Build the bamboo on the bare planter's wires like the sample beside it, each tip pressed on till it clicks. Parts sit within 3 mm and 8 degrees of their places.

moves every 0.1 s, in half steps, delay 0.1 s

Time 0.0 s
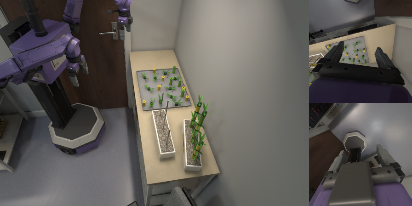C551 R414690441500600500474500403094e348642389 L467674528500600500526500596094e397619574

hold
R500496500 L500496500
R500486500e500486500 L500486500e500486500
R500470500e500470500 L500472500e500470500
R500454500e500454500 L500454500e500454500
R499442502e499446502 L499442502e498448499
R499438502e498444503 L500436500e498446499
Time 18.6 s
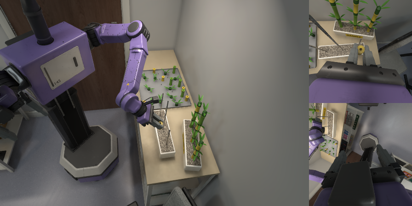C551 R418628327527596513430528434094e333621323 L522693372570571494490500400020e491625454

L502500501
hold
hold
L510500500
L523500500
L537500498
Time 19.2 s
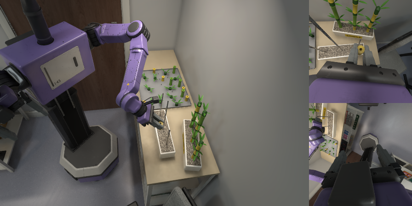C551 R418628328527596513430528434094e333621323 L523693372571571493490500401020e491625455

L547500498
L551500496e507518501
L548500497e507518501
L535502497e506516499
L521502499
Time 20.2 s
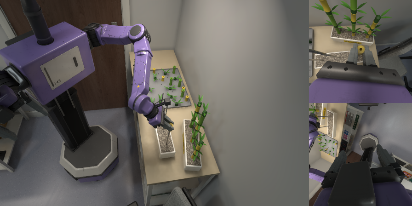C551 R418628328527596513430528434094e333621323 L535695371570571493490500401020e493630455

L500506500
hold
hold
hold
L500510500
L500524500
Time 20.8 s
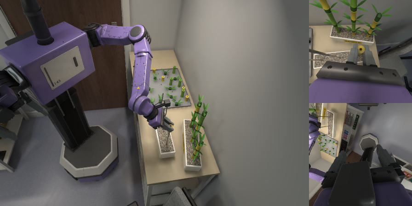C551 R418628328527596513430528434094e333621323 L535697371570571493490500401020e493630454

L499550502e503526490
L499574502e504540485
L499596502e503552482
L500606500e500556477
L500610500500500500500e497560478
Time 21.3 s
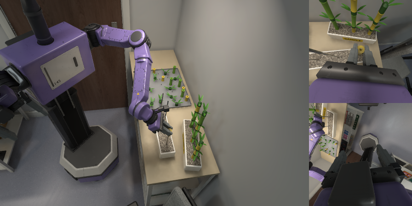C551 R418628328527596513430528434094e333621323 L535708371570571493490500401020e493636452

L500608500
L499594502
L499576502
L499554502
L499536502500500500516
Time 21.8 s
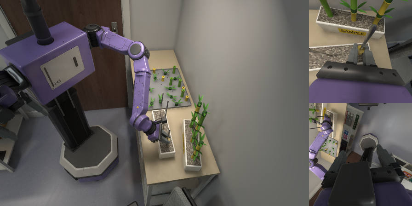C551 R418628327527596513430528434094e333621323 L535730371571571493490500400020e492648447

L500518500
hold
hold
hold
hold
L488496503
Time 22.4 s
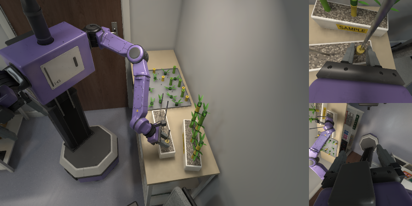C551 R418628328527596513430528434094e333621323 L535735371571571493490500400036e491650445

L472492504e504494505
L451486505e502484504
L439482506500500500504e502480504
L444484510500498500500e500478503
L457486517500496500500e502482504
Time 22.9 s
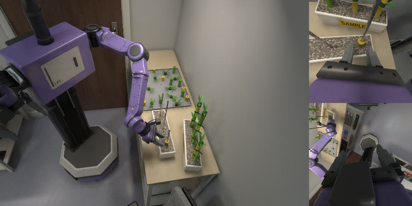C551 R418628328527596513430528434094e333621323 L527732372570571493490500401040e491648446

L467488533500488500500e504482508
L472486552500480500500e506478512
L473482578500470500500e510470523
L470480601502462501500e512466530
L470474616502458501500
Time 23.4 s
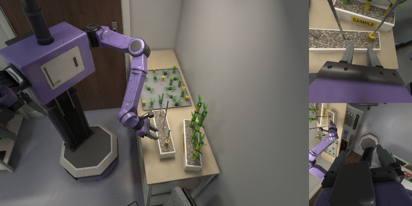C551 R418628327527596513430528434094e333621323 L519729382571570502503499400040e493643449

L475472627502454501500
L481472632502454501500
L485472633503456500500e511452554
L494470635503460500500e513454568
L505468633501464498500e513458581
